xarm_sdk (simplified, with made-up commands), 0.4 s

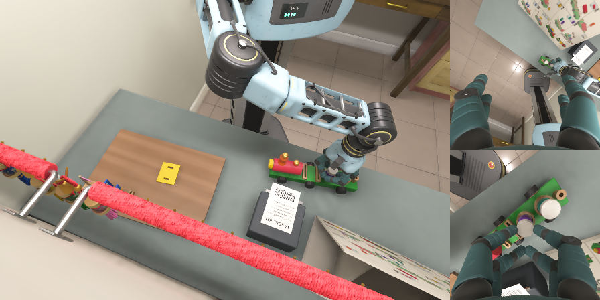R 483 -3 854, 1 -2 -100, 90 44 0, 21, tips 18 -18 131, 19 20 131, -19 6 127, -19 -6 127. L 539 207 1261, 0 0 -100, 0 -100 0, 112, tips 19 66 131, 19 -66 131, -19 -66 131, -19 66 131. Base. Camera 694 -369 1463, -49 14 -86, 23 97 3
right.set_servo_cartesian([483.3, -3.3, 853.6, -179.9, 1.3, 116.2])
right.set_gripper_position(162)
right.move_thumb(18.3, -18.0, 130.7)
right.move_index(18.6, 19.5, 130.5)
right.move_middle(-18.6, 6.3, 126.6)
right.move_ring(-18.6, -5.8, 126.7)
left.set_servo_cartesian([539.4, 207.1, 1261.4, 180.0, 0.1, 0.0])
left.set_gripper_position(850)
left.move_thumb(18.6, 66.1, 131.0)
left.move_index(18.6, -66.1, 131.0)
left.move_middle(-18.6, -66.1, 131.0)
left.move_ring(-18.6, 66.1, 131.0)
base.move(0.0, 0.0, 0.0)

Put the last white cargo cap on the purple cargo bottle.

right.set_servo_cartesian([483.7, -3.5, 846.4, -179.9, 1.3, 116.2])
right.set_gripper_position(44)
right.move_thumb(18.4, -6.1, 126.3)
right.move_index(18.6, -0.5, 122.6)
right.move_middle(-18.6, -0.5, 123.3)
right.move_ring(-18.6, 0.6, 123.4)
left.set_servo_cartesian([539.0, 207.1, 1261.5, 180.0, 0.1, 0.0])
base.move(-0.1, 0.1, 0.0)
